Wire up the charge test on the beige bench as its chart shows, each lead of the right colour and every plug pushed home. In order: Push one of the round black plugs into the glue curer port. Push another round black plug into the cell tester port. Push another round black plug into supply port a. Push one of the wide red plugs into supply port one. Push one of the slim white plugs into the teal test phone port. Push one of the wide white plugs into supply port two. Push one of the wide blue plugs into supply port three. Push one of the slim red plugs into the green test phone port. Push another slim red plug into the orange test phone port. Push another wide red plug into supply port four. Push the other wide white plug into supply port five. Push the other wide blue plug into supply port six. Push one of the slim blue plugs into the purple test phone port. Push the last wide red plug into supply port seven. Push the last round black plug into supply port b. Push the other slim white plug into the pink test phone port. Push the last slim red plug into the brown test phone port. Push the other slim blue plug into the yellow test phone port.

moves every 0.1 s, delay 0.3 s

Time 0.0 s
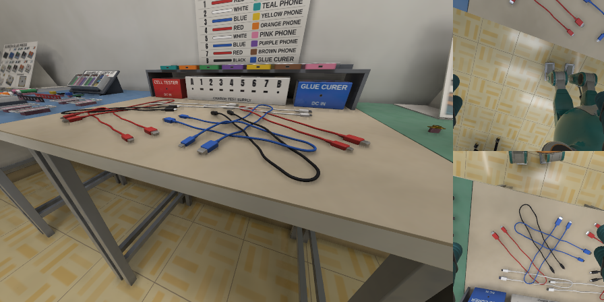C528 R517442278500600500400500509126t500425646i512574647m488574647e583420288 L423436299500600500600500492126t500575645i512426647m488426647e381414248 E504528

hold
R500498500 L500498500
R500492499e499493499 L500492499e501490496
R500484498501500500500e500484497 L500484498501500500500e502480492
R500478498e500477494 L500477498e503472490
R500474498501500500500e500475493 L500473498e506469490
R500472499e499474492 L500472498501500500500e507468489
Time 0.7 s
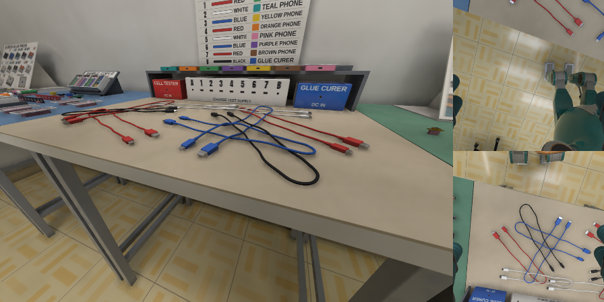C528 R517442277500600500400500509126t500425646i512574647m488574647e582421287 L423436298500600500600500492126t500575645i512426647m488426647e381414247 E504528

R500475499e499477493 L500476499e506470489
R500478499e500478493 L500478499e505471490
R500480499501500500500e501478492 L500479499e505471490
R500480499e501478491 L500479499e506470488
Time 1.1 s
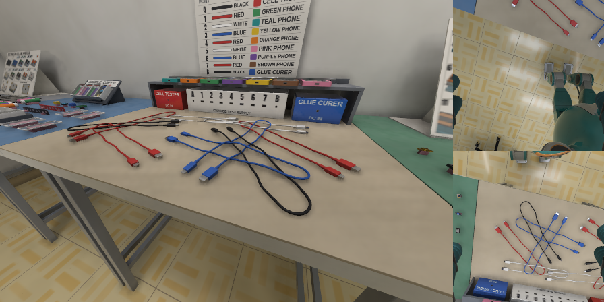C528 R517441275500600501400500509126t500425646i512574647m488574647e582420283 L423434296500600502600500492126t500575645i512426647m488426647e383412242 E504528

R500480499e501479491 L500480499501500500500e506469487
R500479499e501478489 L500479499e508467487
R500479499e501478486 L500479499e511465486
R500481501e501480484 L500481501e514466487
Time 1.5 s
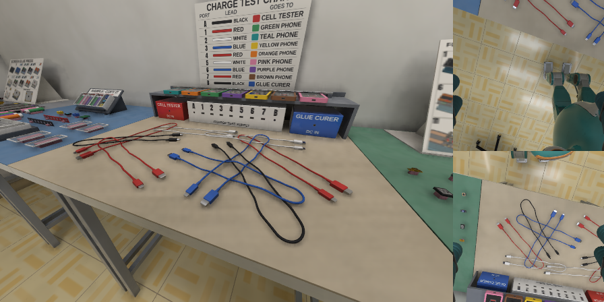C528 R517442273500600502400500509126t500425646i512574647m488574647e582421278 L423436294500600502600500491126t500575645i512426647m488426647e386408236 E504528

R500486503499500500500e502483483 L501486503499500500500e516468489
R500493505498500500500e502489484 L501494505498500500500e516474494
R500501506498500500500 L500502506498500500500e511487500
L500504505
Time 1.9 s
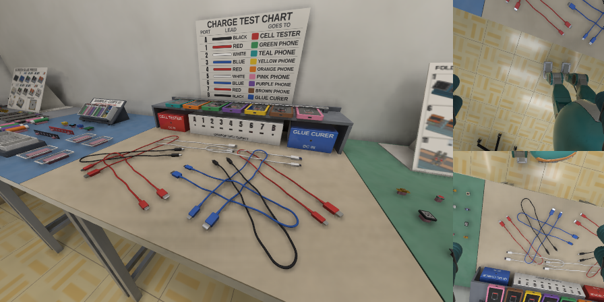C528 R517447272500600502400500509126t500425646i512574647m488574647e582426271 L423440293500600502600500491126t500575645i512426647m488426647e390408229 E504528

R500503502
hold
hold
hold
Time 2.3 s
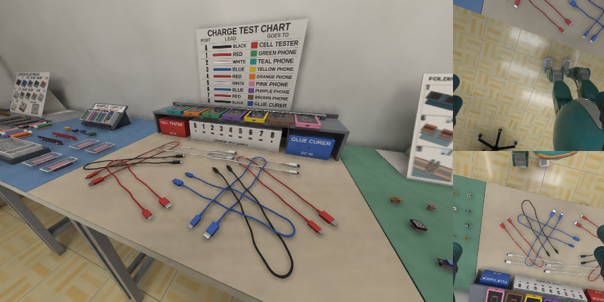C528 R517452274500600499400500510126t500425646i512574647m488574647e583429268 L423446295500600499600500492126t500575645i512426647m488426647e396406228 E504528

B501502500
B505507500
B508512499
B511517499
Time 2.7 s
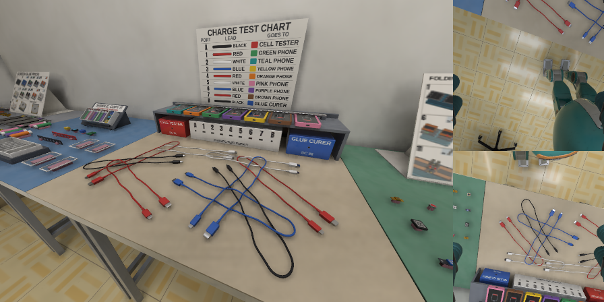C528 R517452274500600500400500509126t500425646i512574647m488574647e583429268 L423445295500600500600500492126t500575645i512426647m488426647e395406228 E504528

B514521499
B517525499
L499500500 B519528499
B521531498
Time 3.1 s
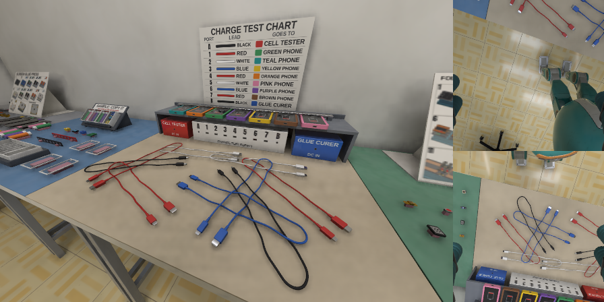C528 R517452274500600500400500509126t500425646i512574647m488574647e584429267 L423445295500600500600500492126t500575645i512426647m488426647e396406227 E504528

B523534498
B524535498
B524536498
B525537498
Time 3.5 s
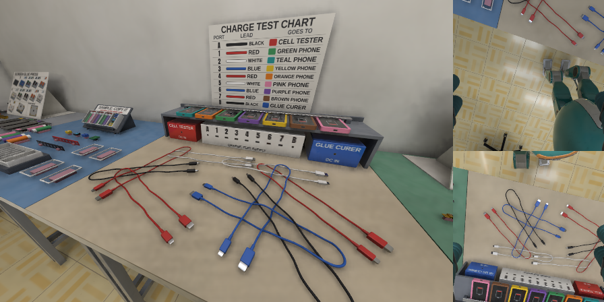C528 R517452274500600500400500509126t500425646i512574647m488574647e584429266 L423445295500600500600500492126t500575645i512426647m488426647e397406226 E504528

B525537498
B524536498
B523534499
B521532499
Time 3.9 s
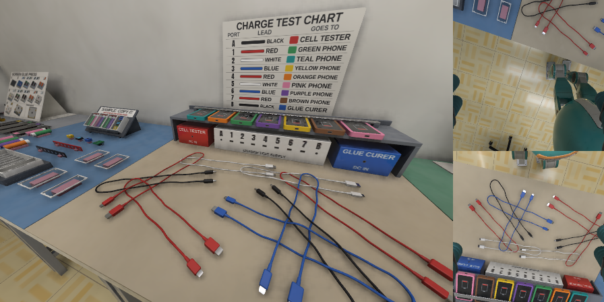C528 R517451274500600500400500509126t500425646i512574647m488574647e585429266 L423445294500600500600500492126t500575645i512426647m488426647e397406226 E504528

B520529498
B518526498
B515523499
B512519499
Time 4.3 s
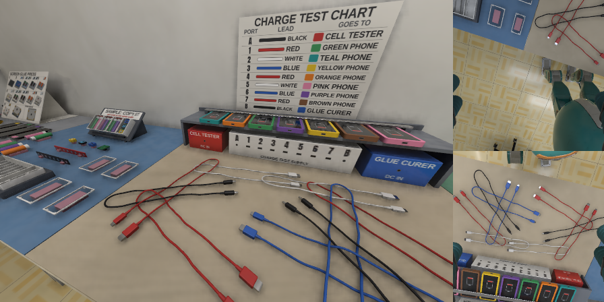C528 R517451274500600500400500510126t500425646i512574647m488574647e584429266 L423445295500600500600500492126t500575645i512426647m488426647e397406226 E504528

B509514499
B506509500
B503504500
hold
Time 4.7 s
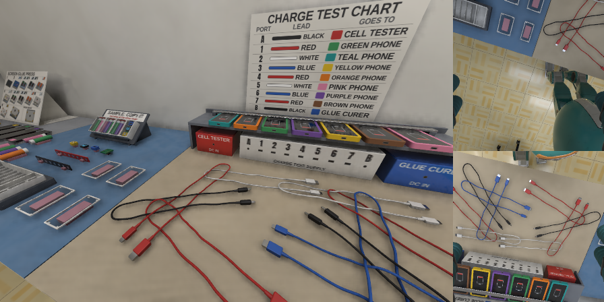C528 R517451274500600500400500510126t500425646i512574647m488574647e584429267 L423445295500600500600500492126t500575645i512426647m488426647e396406227 E504528

hold
hold
hold
hold
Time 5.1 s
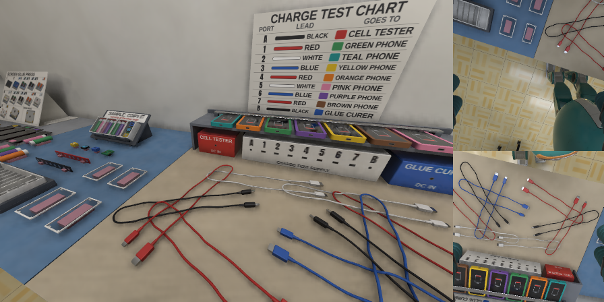C528 R517451274500600500400500509126t500425646i512574647m488574647e583429268 L423445295500600500600500492126t500575645i512426647m488426647e395406227 E504528

hold
hold
hold
R500500500 L500500500 E488504
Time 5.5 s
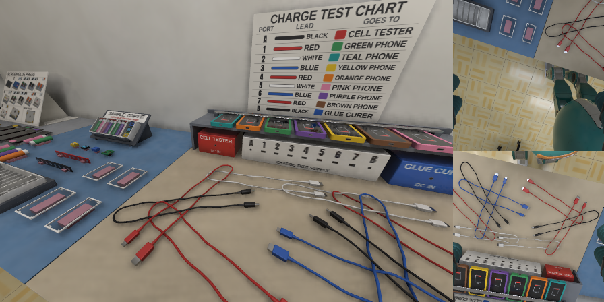C528 R517451274500600500400500509126t500425646i512574647m488574647e583429268 L423445295500600500600500492126t500575645i512426647m488426647e395406227 E504528

E461512
E428522
E401530
E389534
E398531
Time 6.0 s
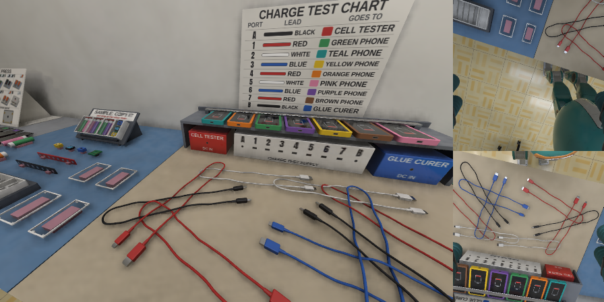C530 R513451275500600500400500501126t500425646i512574647m488574647e579428275 L417445288500600500600500500126t500575645i512426647m488426647e395406218 E499530

E425523
hold
hold
hold
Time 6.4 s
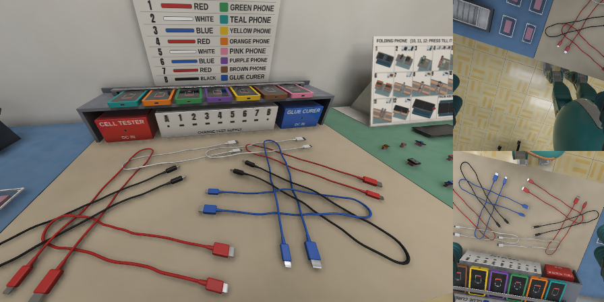C538 R491448277500600500410500457126t500425646i512574647m488574647e551425306 L399442247500600500590500544126t500575645i512426647m488426647e410403175 E474537

hold
hold
hold
hold
hold
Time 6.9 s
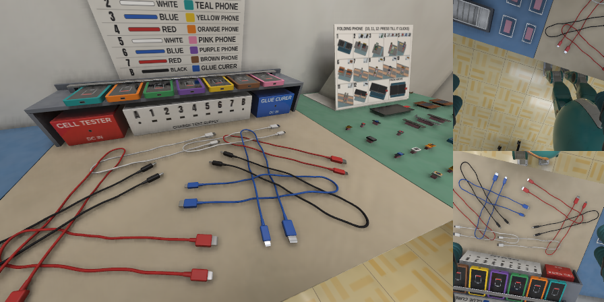C539 R486447276500600500414500449126t500425646i512574647m488574647e543424311 L398441237500600500585500552126t500575645i512426647m488426647e415402167 E468539

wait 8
R501508503500499500500t500508500i500492500m500492500e507500502
R503518507500497500500t500512500i500488500m500488500e515500504
R506529513500495500500t500511500i500489500m500489500e524501506
R508539517500494500500t500509499i500490499m500490499e529501505
R509548521500493500500t500507500i500489500m500489500e532505506
R510553523500492500500t500506500i500489500m500489500e527517510
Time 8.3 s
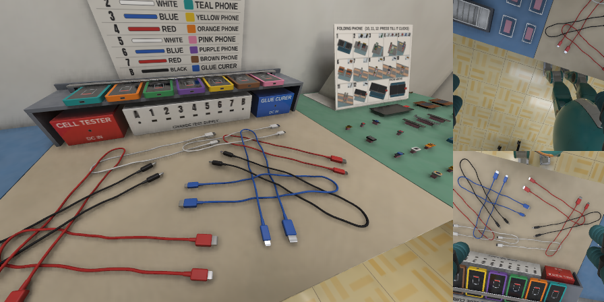C539 R487452278500600500416500446113t500434646i512564647m488564647e546424312 L398441237500600500585500552126t500575645i512426647m488426647e415402167 E468539

R510555524499491500500t500506500i500488500m500488500e521529514
R510556524499491500500t500507500i500489497m500489497e519532513
R510555524500491500500t500507500i500489493m500489493
R510555524501491500500t500508499i500487486m500487486
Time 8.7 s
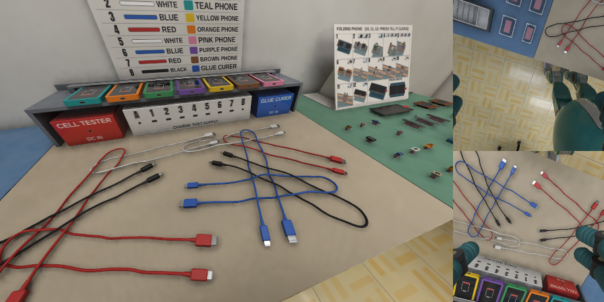C539 R491474288500600500423500437092t500443646i512552647m488552647e558428315 L398441237500600500585500552126t500575645i512426647m488426647e415402167 E468539

R510556524500491500500t500508498i500488487m500488487
R510556524500491500500t500509494i500489491m500489491
R510555524500491501500t500509490i500490496m500490496
R510554524501492501500t500511487i500491499m500491499
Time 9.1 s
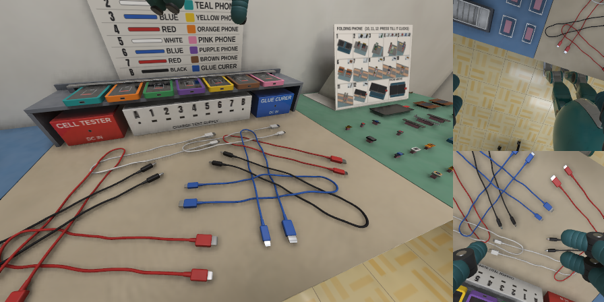C539 R495499298500600500432500426066t500452645i512535637m488535637e566442320 L398441237500600500585500552126t500575645i512426647m488426647e415402167 E468539

R510553523501492500500t500511489i500494499m500494499
R509551522500492500500t500509494i500495500m500495500
R508545519500493500500t500507498i500496500m500496500
R507537516501494500500t500506500
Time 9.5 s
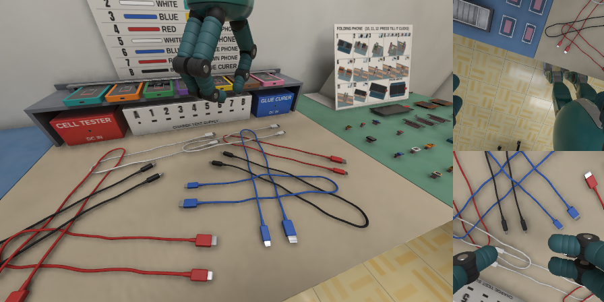C539 R500523309500600500442500418041t500465634i512523631m488524631e573456321 L398441237500600500585500552126t500575645i512426647m488426647e415402167 E468539

R504526512501496501500t500505500
R503517507500497501500
R502509504t500504498i500498499m500498499
Rt500503500i500499500m500499500
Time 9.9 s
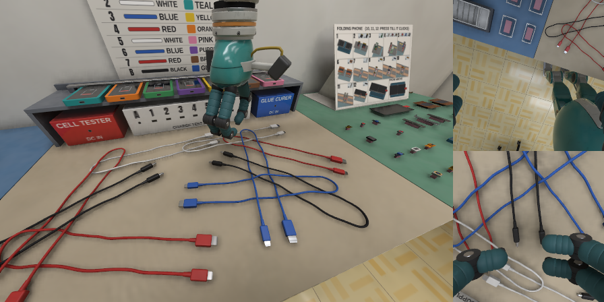C540 R504541317501600500451500413028t500474630i512519631m488519631e576466321 L398441237500600500585500552126t500575645i512426647m488426647e415402167 E468539

Rt500502499i500498499m500498499
Rt500505498i500496498m500496498
Rt500502500i500501500m500501500
Rt500501501
hold
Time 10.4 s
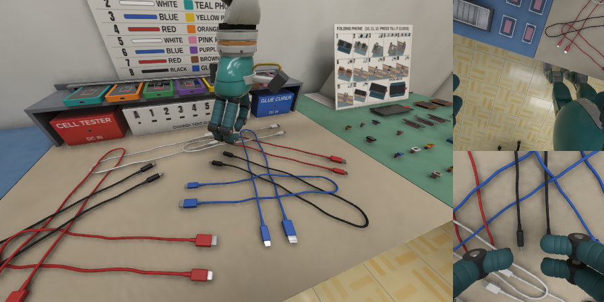C539 R504545318500600500453500412022t500478629i512518630m488518630e577469321 L398441237500600500585500552126t500575645i512426647m488426647e415402167 E468539

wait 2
R500506501499500500500t500501500
R500514503497499501500i500499500m500499500
R501524506495498502500
R501529507495498503500
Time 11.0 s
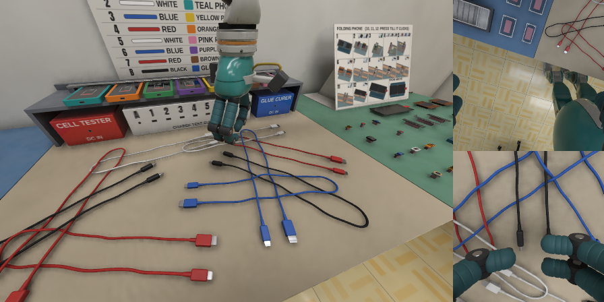C539 R504544318500600500453500412021t500480629i512518630m488518630e577469321 L398441237500600500585500552126t500575645i512426647m488426647e415402167 E468539

R501530506495498503500
R501527506496498503500
R501521504
R501514501499500501500
